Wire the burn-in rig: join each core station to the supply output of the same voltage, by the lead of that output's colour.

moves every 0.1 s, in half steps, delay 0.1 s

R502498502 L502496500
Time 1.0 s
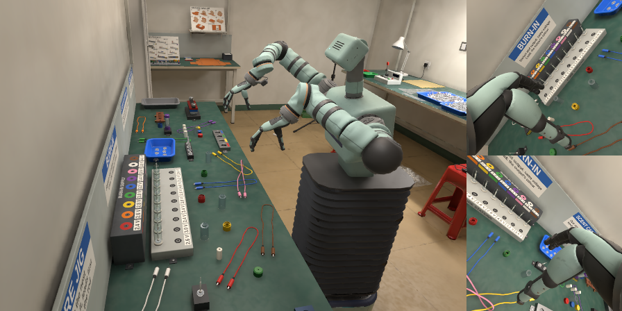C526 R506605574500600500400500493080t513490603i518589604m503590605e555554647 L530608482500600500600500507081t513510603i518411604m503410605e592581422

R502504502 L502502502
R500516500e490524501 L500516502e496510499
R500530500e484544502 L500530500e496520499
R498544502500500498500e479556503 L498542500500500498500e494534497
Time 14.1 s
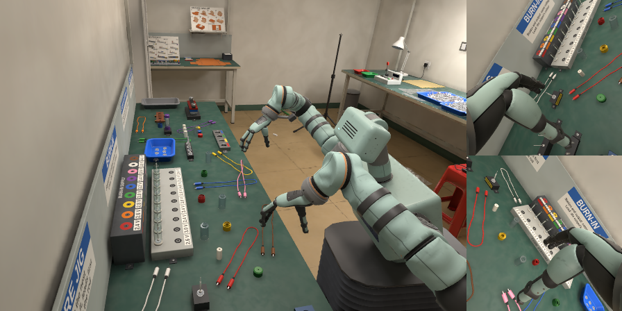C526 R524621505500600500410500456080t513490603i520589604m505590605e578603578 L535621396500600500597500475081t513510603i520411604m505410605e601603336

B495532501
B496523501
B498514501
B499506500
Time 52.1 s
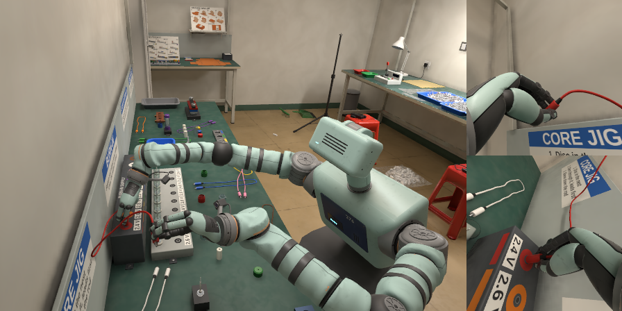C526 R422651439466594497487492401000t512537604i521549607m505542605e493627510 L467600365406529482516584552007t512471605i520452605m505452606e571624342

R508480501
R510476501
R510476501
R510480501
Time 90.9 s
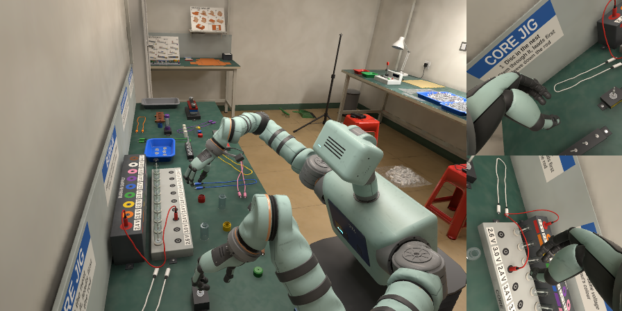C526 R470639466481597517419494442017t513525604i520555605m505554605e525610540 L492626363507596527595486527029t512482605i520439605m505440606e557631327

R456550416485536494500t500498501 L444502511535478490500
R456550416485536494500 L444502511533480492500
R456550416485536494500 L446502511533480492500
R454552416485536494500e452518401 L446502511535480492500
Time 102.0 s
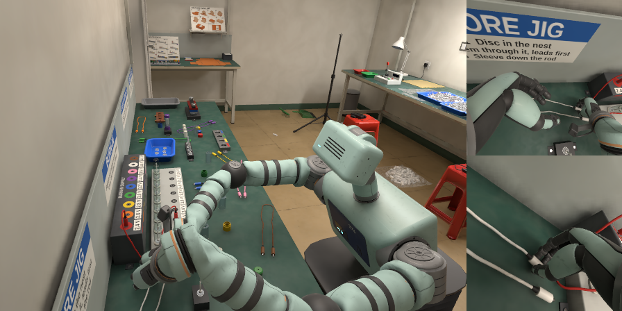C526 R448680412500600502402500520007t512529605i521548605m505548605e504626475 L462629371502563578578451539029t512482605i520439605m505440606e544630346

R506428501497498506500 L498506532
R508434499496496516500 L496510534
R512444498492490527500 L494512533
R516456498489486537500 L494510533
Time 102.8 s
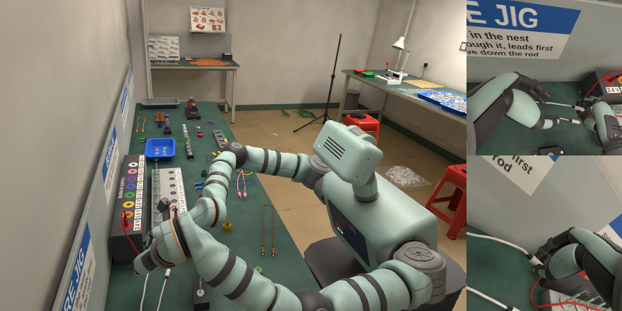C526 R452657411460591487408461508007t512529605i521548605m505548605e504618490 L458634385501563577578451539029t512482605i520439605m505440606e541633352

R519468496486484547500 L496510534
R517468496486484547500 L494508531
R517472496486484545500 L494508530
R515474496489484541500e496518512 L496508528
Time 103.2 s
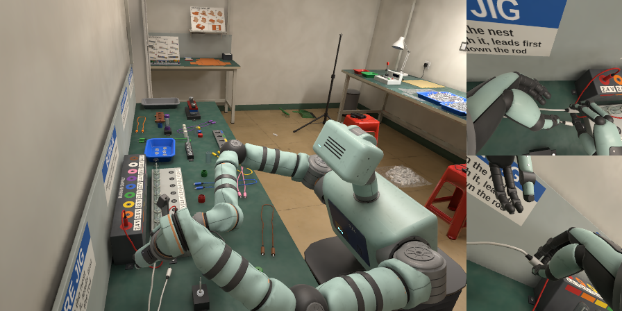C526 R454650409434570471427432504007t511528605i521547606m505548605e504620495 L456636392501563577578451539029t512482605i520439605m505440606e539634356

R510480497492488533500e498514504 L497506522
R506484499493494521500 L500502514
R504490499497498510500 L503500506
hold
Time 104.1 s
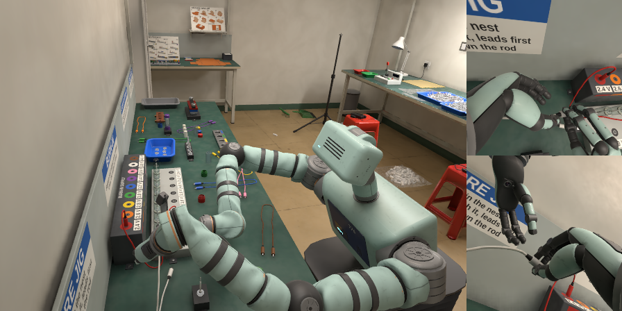C526 R456646408424552462442418503007t511528605i521547605m505548605e503622496 L455639397501563578578451539029t512482605i520439605m505440606e539635358

L506516519506498503500
Rt503518493i498492496 L507520525508498503500e499534508
L507520527508498503500
L505518523
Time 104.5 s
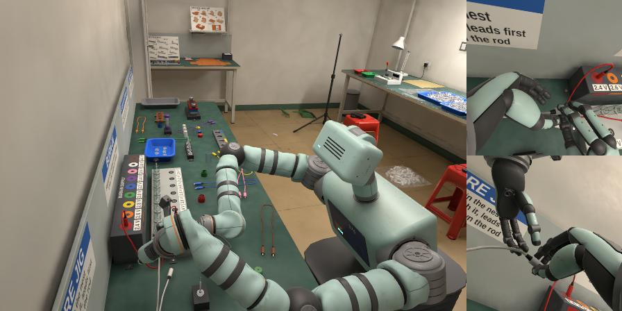C526 R456646408424552462442418503007t511528605i521547605m505548605e503622496 L456643401499559580579451537029t512482605i520439605m505440606e539642358

L504510517
L503504508
L503500504
hold
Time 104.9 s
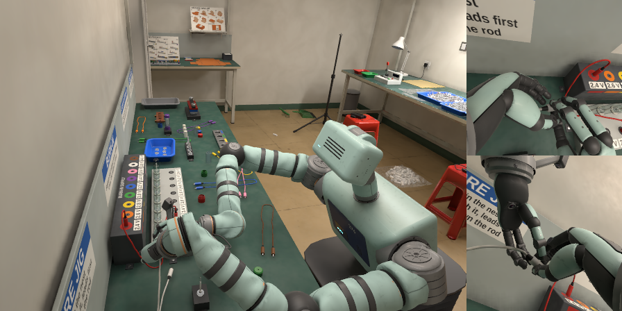C526 R456646408424552462442418503007t511528605i521547605m505548605e503622496 L456646404498559581579451537029t512482605i520439605m505440606e539644359

hold
Lt501494500i500503500m500503500
Lt501492500i500505500m500506500
Li500505500
Lt500494500i500505500m500506500
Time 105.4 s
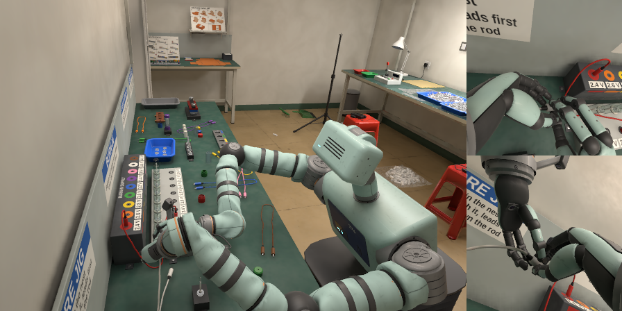C526 R456646408424552462442418503007t511528605i521547605m505548605e503622496 L456646405498559581579451537020t513476605i520443605m505444606e539644359

Lt500495500i500505500m500506500
Lt500495500i500505500m500506500
Lt500494500i500505500m500506500
Lt500497500i500505500m500506500
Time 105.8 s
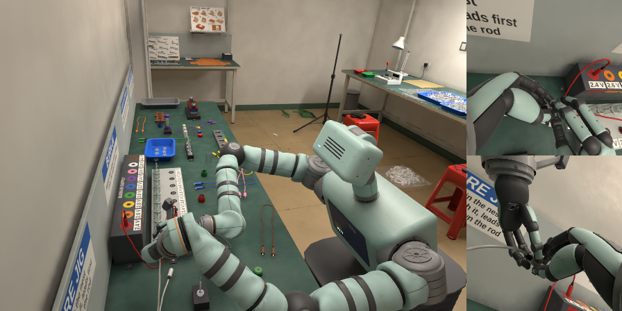C526 R456646408424552462442418503007t511528605i521547605m505548605e503622496 L456646405498559581579451537009t513471605i520449605m505450606e539644359

Lt500497499i500502500m500502499
Rt504518494 Lt500492498i499502499m500503498
Lt501487496i499504498m500505497
Lt501485494i499506497m500507496
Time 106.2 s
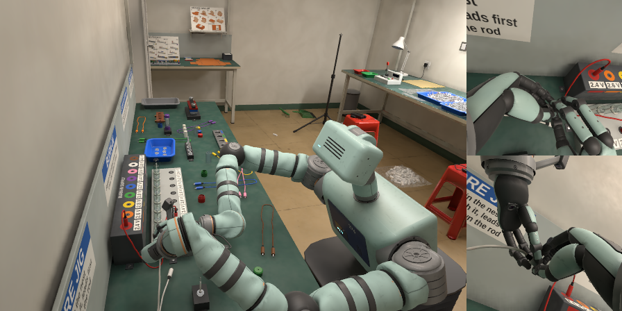C526 R456646408424552462442418503007t512528605i521547605m505548605e503622496 L456646405498559581579451537006t513470605i520450606m505451606e539644359

Lt501486495i499506498
Lt501487495
hold
hold
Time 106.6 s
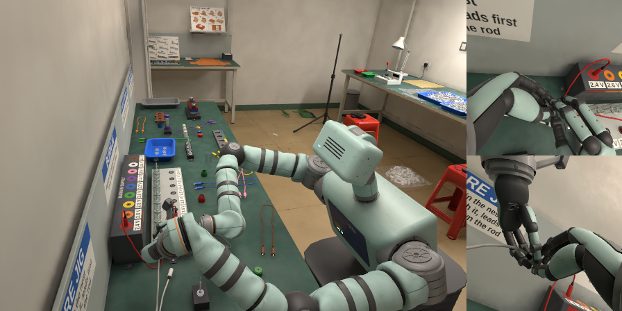C526 R456646408424552462442418503007t512529605i521548605m505548605e503622496 L456646405498559581579451537005t513468605i520450605m506452606e539644359

Rt501509497i499495498m500496498
Rt499500500i500499500m500499500
Rt500499500i500501500m500501500
Rt500499500i500502500m500502500
Rt500499500i500502500m500503500
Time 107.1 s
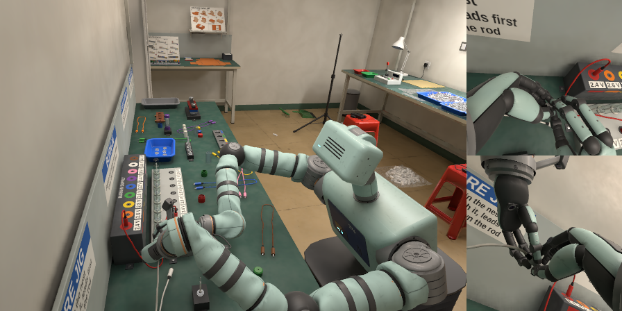C526 R456646408424552462442418503011t512526605i521550605m505550605e503622496 L456646405498559581579451537005t513468605i520450605m506452606e539644359

Rt500498500i500503500m500503500
Rt501495500i500506500m500505500
Rt501496499
Ri499503500m500503500
hold
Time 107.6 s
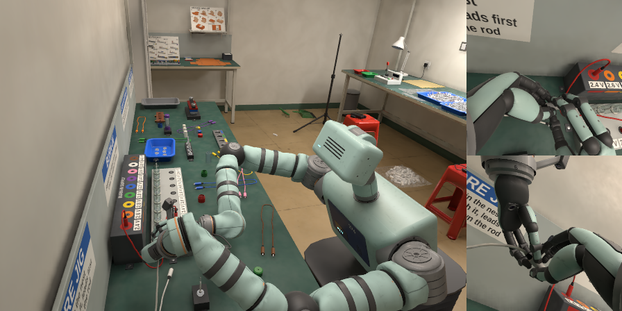C526 R456646408424552462442418503020t513522605i521555605m505555605e503622496 L456646405498559581579451537005t513468605i520450605m506452606e539644359

R508494503
R515488506t500501500
R525482511
R534476518500500498500 L504496499
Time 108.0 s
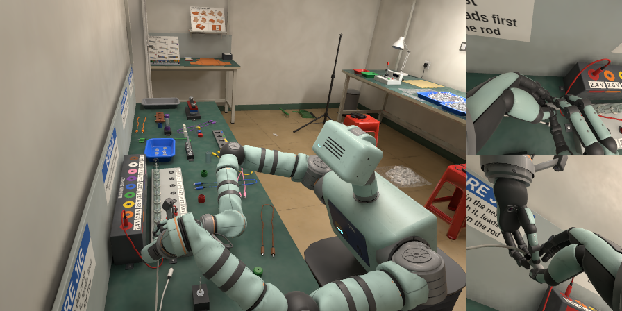C526 R458645409424552462442418503021t513522604i520556605m505556605e503622498 L456646405498559581579451537005t513468605i520450605m506452606e539644359

R533480522503500490500e506482519 L505496495496506503500
R524494521507504479500e506476515 L506494487487512506500
R510508517510506467500e505480509 L507494477479520509500
R498522514515506460500e505480507 L510494469470528514500
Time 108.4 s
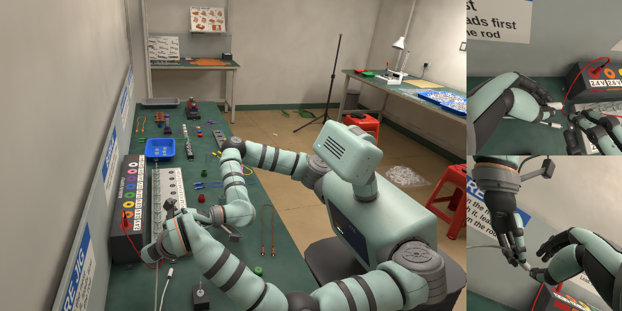C526 R463643414430562465433425501020t513523604i520556605m505556605e505617502 L456645402502564577583456535005t513468605i520450605m506452606e539642358

R492528513516506456500e504484501 L511494465466532516500
R492530515516508454500e504482499 L511492465465534518500
R492530515516508452500 L511494465463534518500
R490530515516508452500 L512492465463534518500
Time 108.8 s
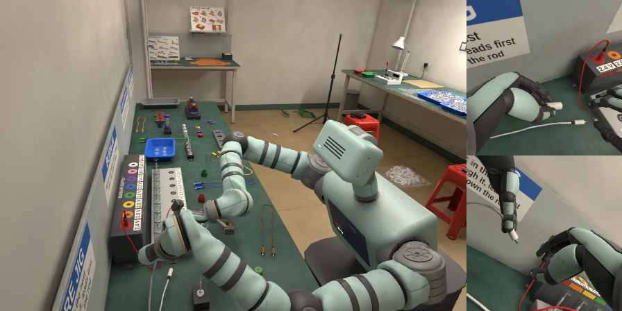C526 R462651417454586477412452498020t513523604i520556605m505556605e506613502 L458645394509582557594474522005t513468605i520450605m506452606e539639356

R490532515516508454500 L514496466463534518500
R490532515516508454500 L513496463463534518500
R490532515514506453500 L512494465466534516500
R490532515514506455500 L512494467468532516500
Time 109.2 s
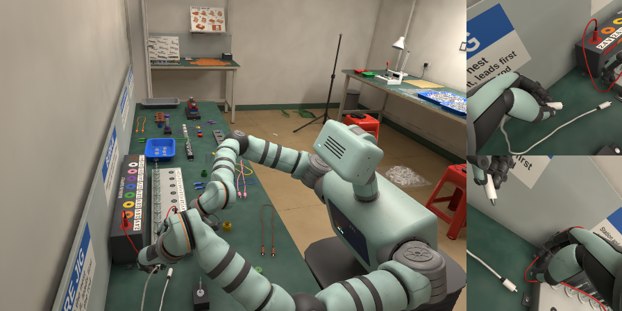C526 R460659421487599491401487500020t513523604i520556605m505556605e505613498 L460645385509595529600491501005t513468605i520450605m506452606e541639352

R493526511513506463500 L511496473472526513500
R495516507509504475500 L508496481481518510500
R499506506504502486500 L507496489489510505500
R501500504 L506496497496504501500
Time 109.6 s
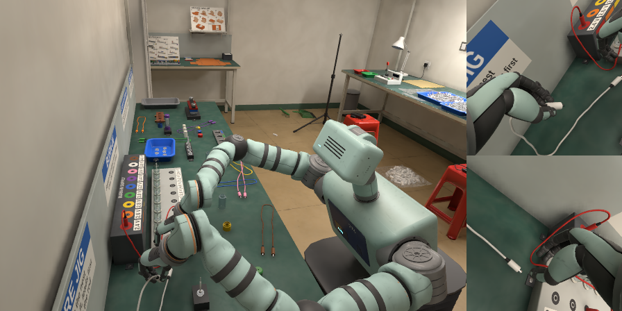C526 R459665423511599498401511503020t513523604i520556605m505556605e505615494 L461645379503599510599498484005t513468605i520450605m506452606e542640349

hold
hold
hold
R503506494502500500500
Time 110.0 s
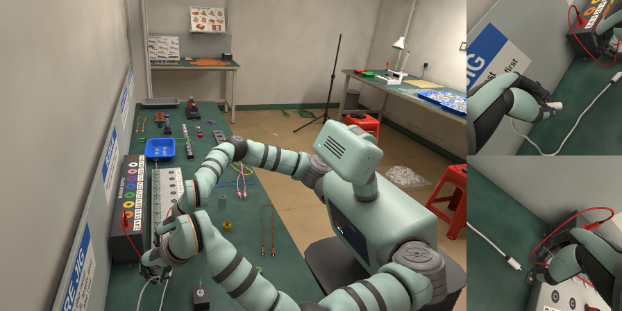C526 R459665424512599498401512503020t513523604i520556605m505556605e505615494 L462645379503600509599498483005t513468605i520450605m506452606e542640349

R502518488
R500534484502500500500
R500546484504500501500
R501550490
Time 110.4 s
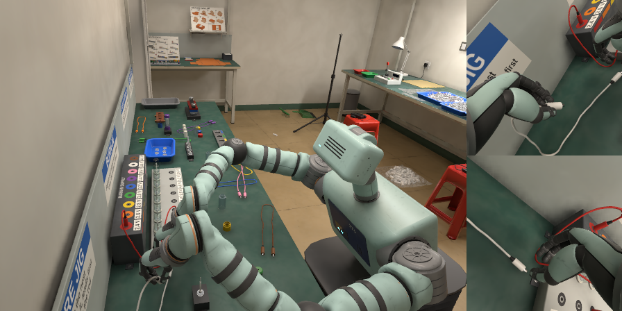C526 R459671421512599500401512504020t513523604i520556605m505556605e504619490 L462645379503600509599498483005t513468605i520450605m506452606e542640349

R502548496
R502536500
R502526500
R502516500
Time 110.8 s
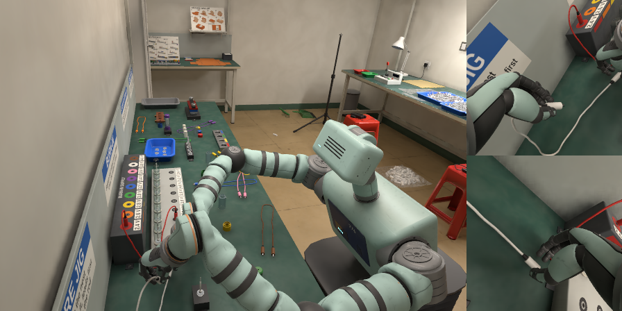C526 R458681420512599501401512504020t513523604i520556605m505556605e503624489 L462645379503600509599498483005t513468605i520450605m506452606e542640349

R502508500
R502502500
Ri500501500
hold
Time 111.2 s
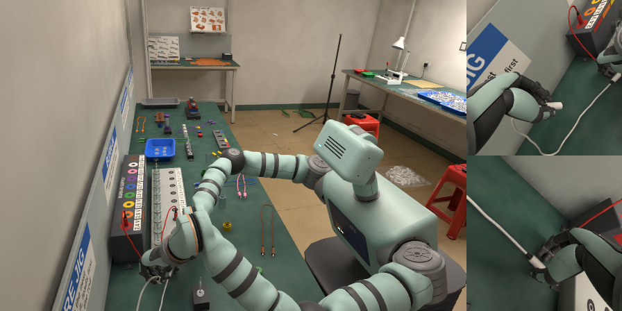C526 R458683420512599501401512504020t513523604i520555605m505556605e503624489 L462645379503600509599498483005t513468605i520450605m506452606e542640349

Ri500501501m501501500
R504500502
Ri501502501
hold
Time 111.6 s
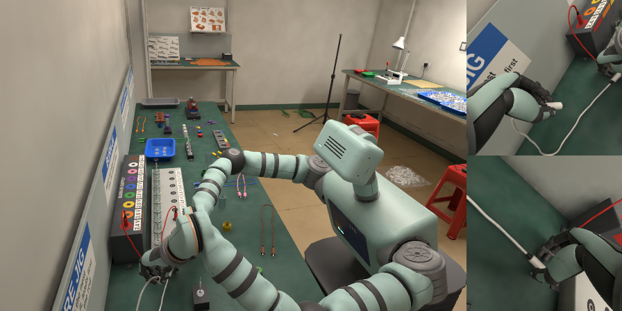C526 R458683420512599501401512504020t513523604i520555605m506556605e503624489 L462645379503600509599498484005t513468605i520450605m506452606e542640349

Rt500502500i500498500m500497500 L502496502
Rt500504500i500495500m499495500
Rt500504500m499495500
R504502501t500504500i500494500m500495500
Rt500504500i500494500m500495500
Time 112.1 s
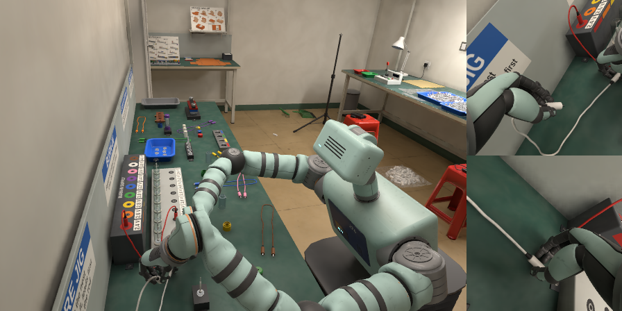C526 R458683420512599501401512504013t513526604i520552605m505552605e503624489 L462645379503600509599498483005t513468605i520450605m506452606e542640350

Rt500504500i500494500m500495500
Rt499500500i500497500m500499500
Rt500506498i499497498m500497498
Rt501513495i498495497m500495496
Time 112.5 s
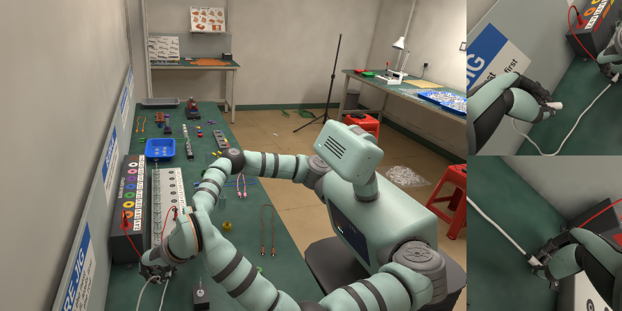C526 R458683420512599501401512504009t513527605i521548606m505549606e503624489 L462645379503600509599498483005t513468605i520450605m506452606e542640350

Rt502517494i498493497m499493496
hold
hold
Ri499492497
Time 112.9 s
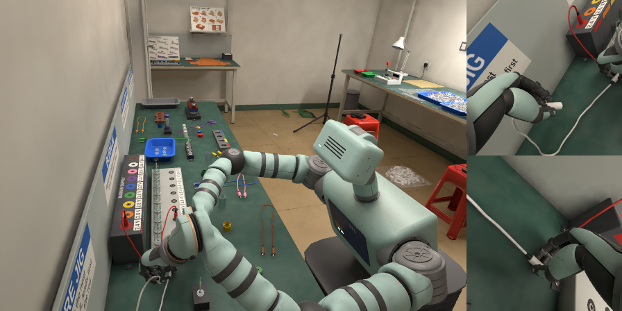C526 R458683420512599501401512504007t513529604i520548605m505549605e503625489 L462645379503600509599498484005t513468605i520450605m506452606e542640350

R504494502 L504492501498502502500
R504486502 L504486501496504501500
R502468500 L506476503494506503500
R504452501500500502500 L508466503489510507500
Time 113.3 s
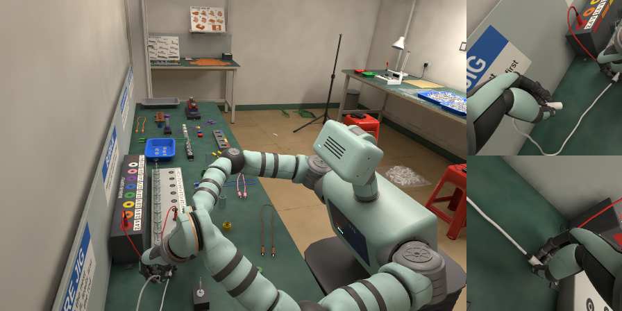C526 R458682420512599501401512504006t513529604i520548605m505549605e503623489 L462644379503600507598499482005t513468605i520450605m506452606e542638350

R506434501497500506500 L510456503485514508500
R506416501497500510500 L511450505485516508500
R508402503496500512500e511448505 L511446505483518508500
R508392503496500516500e513448508 L510446503483518510500t502488496i498507497m499507497
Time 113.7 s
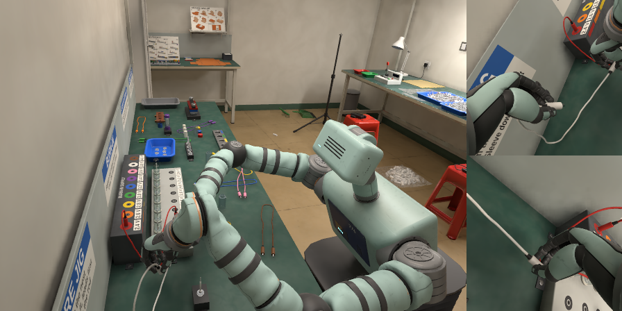C526 R459666420507600499400507503006t513529604i520548605m505549605e505613491 L463634379497600496596502471005t513468605i520450605m506452606e541632351

R508386501494500517500e513454506 L510446503483518510500
R510382501494500519500 L512444504483518510500
R512380502493500521500 L512444504483518510500t501492497i499505498m500504498
R512382502493500521500 L512446504481518510500t500492497
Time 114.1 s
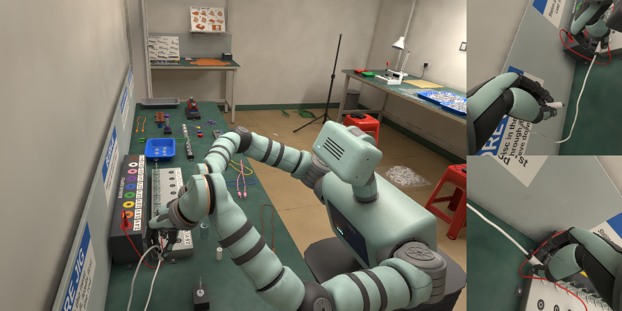C526 R460641420493600494400493503006t513529604i520548605m505549605e509602495 L464623380488598484590504457005t514468605i520450605m505452605e541625353

R513386506495500520500 L516446502481518510500
R517392510496500518500 L522448501483518508500t500491497i500505499
R528406518494500515500 L535454496485516508500
R541424529496500512500 L552460490487514508500
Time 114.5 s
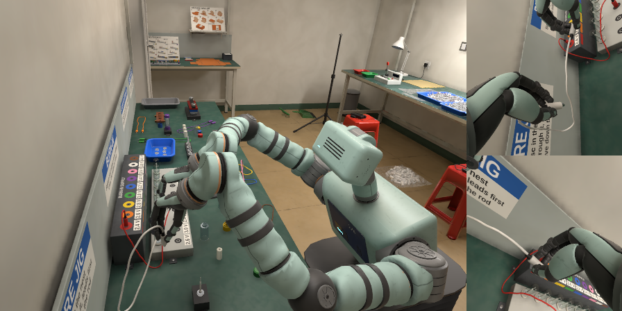C526 R462617422478597490402479504006t513529604i520548605m505549605e514593498 L467611379478594473583503445005t514469605i520450605m505452605e542620352

R557440546497500508500 L573464483487512506500
R570456555 L588470477489512505500t501489496i498505498m499505498
R577468562500502502500 L596474474492510503500t501488496m499506498
R576478564 L598476474492508503500t501487496i498506498
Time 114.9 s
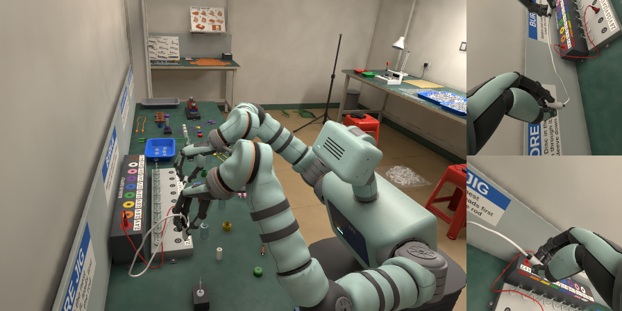C526 R475605432473596488404473504006t513529604i520548605m505549605e521587511 L483604375470589466577502437005t514469604i520450605m505452605e549619340

R567484557 L586482477492508501500t501488496
R555488545 L569486481494506499500
R538492533 L548490486498504500500e523498475
R524494521 L531494492500502500500e512502487
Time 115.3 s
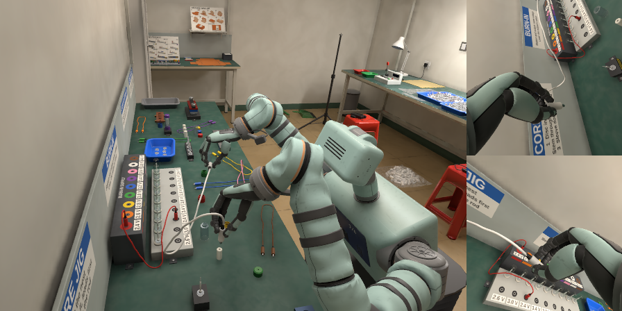C526 R488602443472595488404473505006t513529604i520548605m505549605e527585521 L500601370466586463574500432004t514468605i520450605m505452606e557616330

R511496509 L517496496t500490497i499506498m500505498
Lt500492497i499505498m500504498
hold
hold
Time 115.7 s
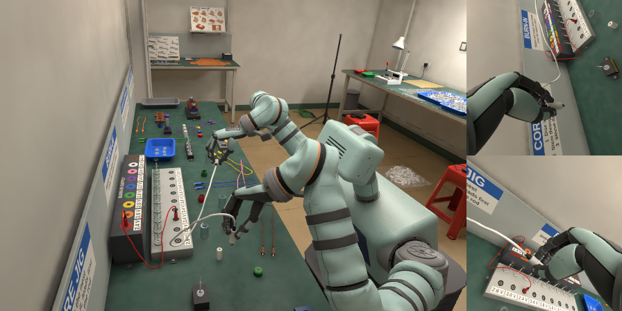C526 R490602445473596488404473505006t513529604i520548605m505549605e528584522 L503601369466587463573500432005t513469605i520450605m505452606e559616329

hold
Le511488493
Le531470482
Le541462477
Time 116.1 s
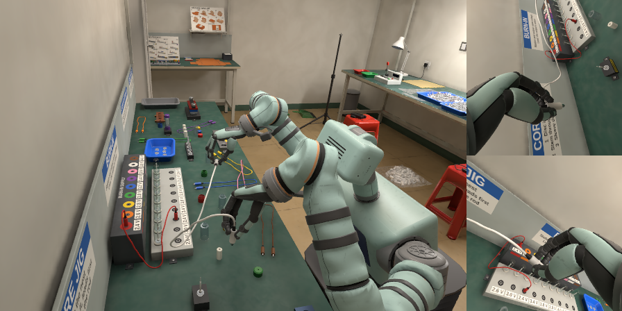C526 R490602445473596488404474505006t513529604i520548605m505549605e528584522 L503601370466587463574500432005t513469604i520450605m505452606e562612327

Re494506499 Lt500490497e545456482
L502496502t500489497i499506499m500505498e544454487
Ri498492497m500494498 Lt501488496i499506498e545452492
R504498502 Li499507498m500506497e541458495
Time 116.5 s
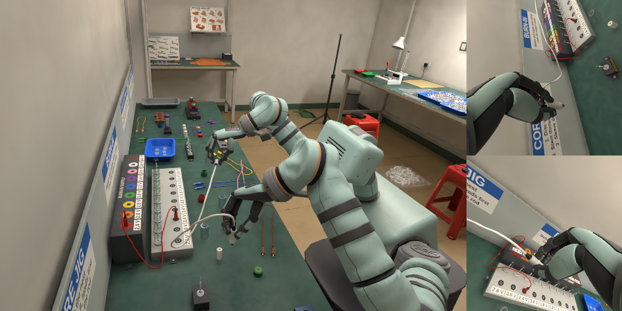C526 R490602445473596488404474505006t513529604i520548605m505549605e528584522 L503600370466587463574500432005t513468605i520450605m505452606e573601323

Le536464499
L502496500t500492497i499505498m500504498
hold
Le500500500
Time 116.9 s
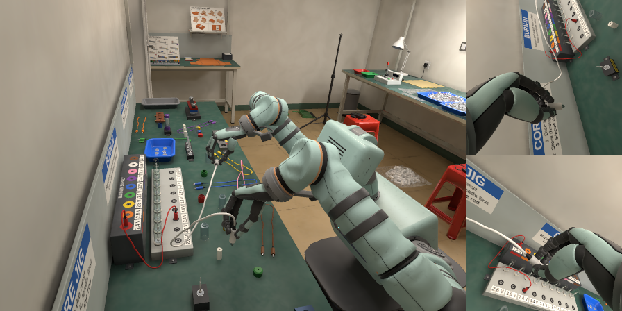C526 R490602445473596488404474505006t513529604i520548605m505549605e528585522 L503600370466587463573500432005t513469605i520451605m505452606e578596323

hold
L504496501
B500499500
B501495498
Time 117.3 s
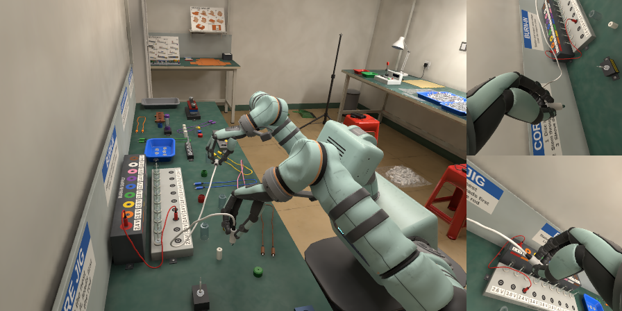C526 R490602445473596488404474505006t513529604i520548605m505549605e528585522 L503600370466587463573500432005t513469604i520451605m505452606e579596323

B501487496
R499498506 B502480493
B503473491
B503466488
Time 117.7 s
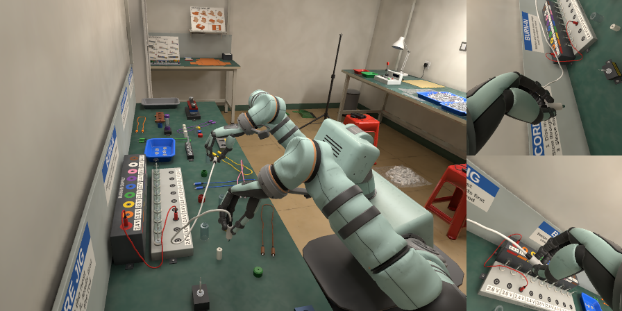C526 R488602453473596489404473507006t513529604i520548605m505549605e526585532 L499601377465587464572500431005t513469604i520451605m505452606e573596332

B504459486
B504453484
B505448483
B505444481
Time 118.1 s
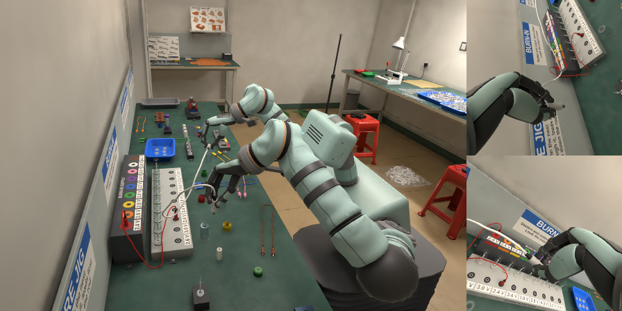C526 R481602477472596490404474511006t513529604i520548605m505549605e523585556 L489601401464587466569500428005t513469604i520451605m505452606e560596354

B505439479
B506436478
B506433478
B506431477
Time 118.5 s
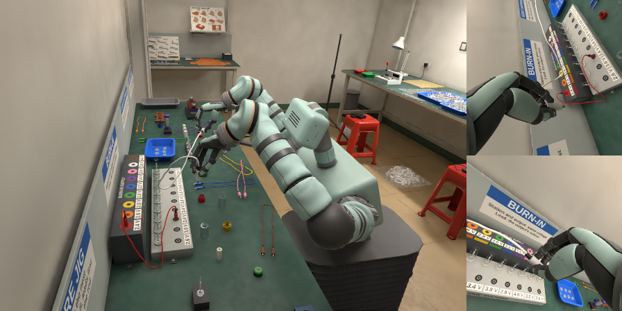C526 R474602513472596492405474517006t513529604i520548605m505549605e520585589 L477600436462587468564500423005t513469604i520451605m505452606e544596385

B506430476
B506430476
B506430476
Lt502492498 B506431477
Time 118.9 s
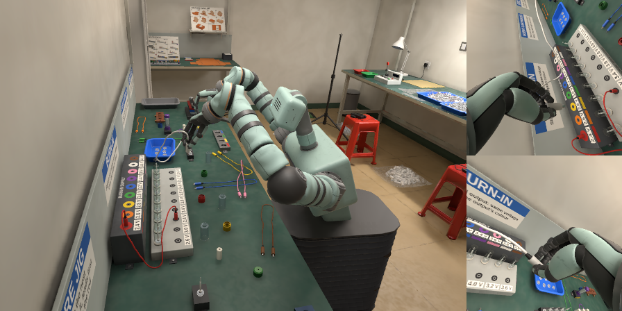C526 R468602554471596494407474524006t513529604i520548605m505549605e520585626 L465601477460587471559500419005t513469604i520451605m505452606e529596421

B506434478
B505437478
B505440479
B505444481
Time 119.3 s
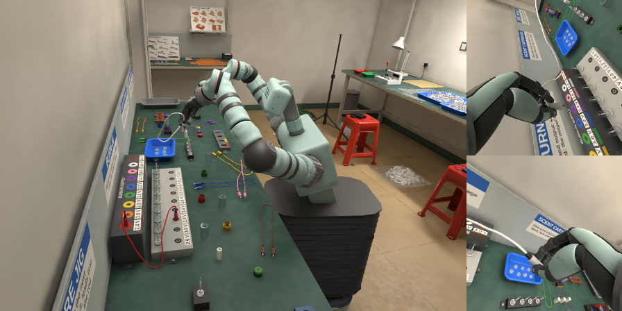C526 R465602592471596496408474530006t513529604i520548605m505549605e523585660 L458601516458587474553500415005t513469605i520451605m505452606e518596455

B505449483
B504454485
B504460487
B503467489
